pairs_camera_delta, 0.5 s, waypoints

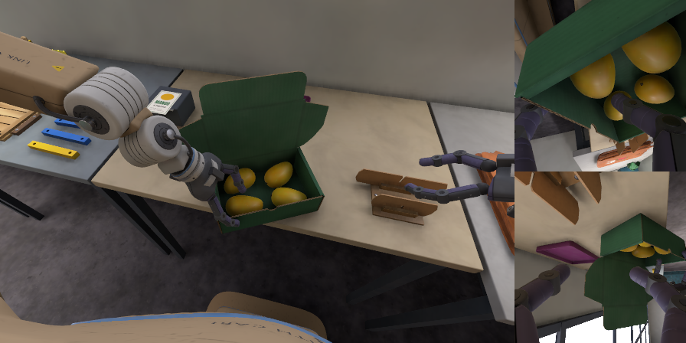R 316 6 434, -59 -3 80, -65 60 -46, 63, tips 0 -40 146, 0 40 147. L -41 58 515, 51 43 75, 17 -90 41, 61, tips 0 20 146, 0 -58 148. Base. Head 13 52. Camera 523, 0 -61 -79

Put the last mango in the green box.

R: position x=+0 y=+0 z=+0 grip=+1 thumb thumb_x=+0 thumb_y=+0 thumb_z=+0 index index_x=+0 index_y=+1 index_z=+0 | L: position x=-6 y=-32 z=+25 rotation rx=+0.2 ry=+3.0 rz=+4.1 grip=-13 thumb thumb_x=+0 thumb_y=-1 thumb_z=+0 index index_x=+0 index_y=+4 index_z=+1 | base forward=+0 left=+0 turn_left=+0.0
